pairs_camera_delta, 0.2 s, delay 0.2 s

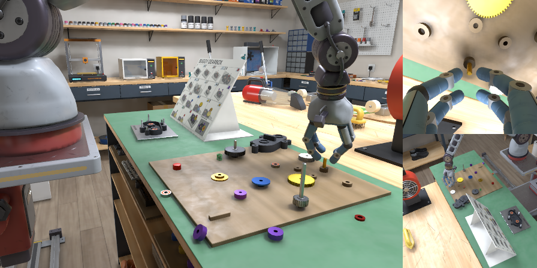R 310 46 717, 15 88 46, -81 -16 57, 19, tips 18 -17 147, 18 17 147, -18 17 147, -18 -17 146. Base. Camera 289, 0 -96 -27

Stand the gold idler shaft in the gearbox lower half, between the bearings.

position x=-1 y=+6 z=+1 rotation rx=+0.0 ry=+0.1 rz=-0.1 grip=-6 thumb thumb_x=+0 thumb_y=+4 thumb_z=+0 index index_x=+0 index_y=-4 index_z=+0 middle middle_x=+0 middle_y=-3 middle_z=+0 ring ring_x=+0 ring_y=+3 ring_z=+0 | base forward=+0 left=+0 turn_left=+0.0
